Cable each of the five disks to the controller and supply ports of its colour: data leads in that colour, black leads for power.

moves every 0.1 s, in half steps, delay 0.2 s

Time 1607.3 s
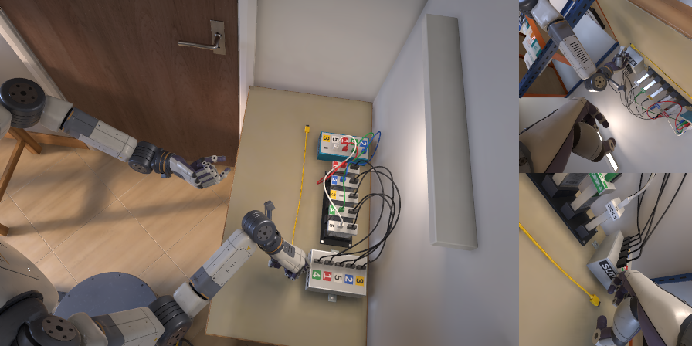C566 R532792301495593463599500486026t516518606i516575607m507543574r491540566l479539559e453759263 L484747364592488538462503592010t515471624i515435625m507457574r490460566l479460559e361711385

hold
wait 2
R503512501
R503524501i500502501
R503536501501498502500
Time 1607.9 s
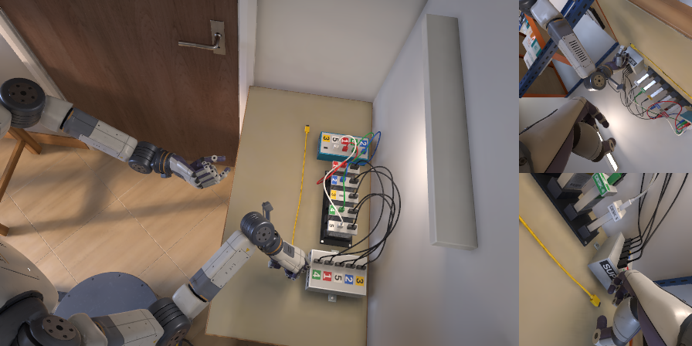C566 R532792301496593463599500487026t516518606i516575607m507543574r491540566l479539559e453759262 L484747364592489538462504592010t515471624i515435625m507457574r490460566l479460559e361711385

R506544498
R508538499
R506528498
R506520498
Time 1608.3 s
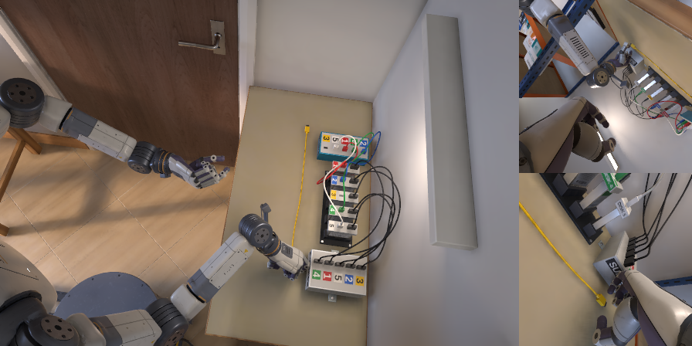C566 R532798302497593463599499488026t516518606i516574608m507543574r491540566l479539559e452759262 L484747364592488538462504592010t515471624i515435625m507457574r490460566l479460559e361711385

R506516498i500503499
hold
R506508498t501504500i501496500
hold
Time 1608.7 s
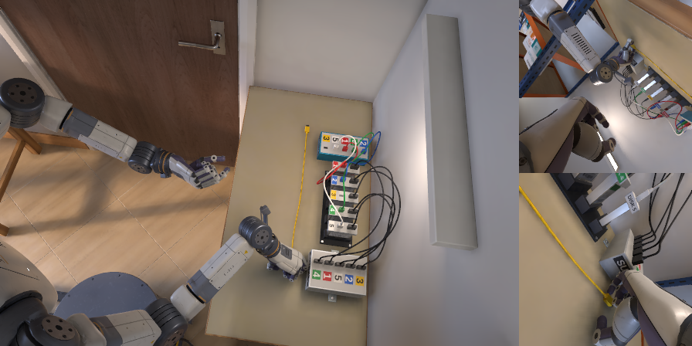C566 R532801302497593463599498488026t516518606i516575608m507543574r491540566l479539559e451760262 L484747364592488538462504592010t515471624i515435625m507457574r490460566l479460559e361711385

R506508498t501504500i501495500
Rt500503500i500495500
Ri501495500
hold
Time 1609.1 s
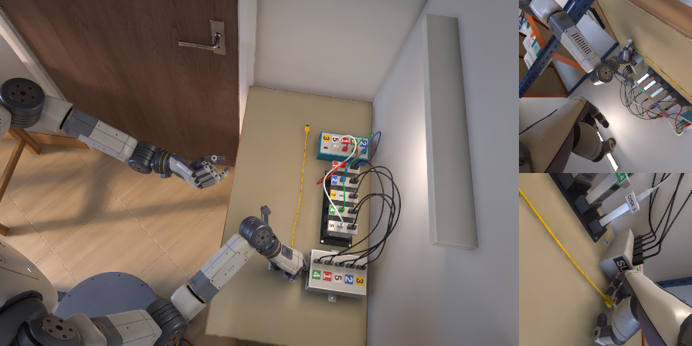C566 R532801302497593463599498488020t517522606i517570607m507543574r491540566l479539559e452759262 L484747364592488538462504592010t515471624i515435625m507457574r490460566l479460559e361711385

Rt501503500i501495500
Rt501504500
Ri500496501
Rt500504500i500496501
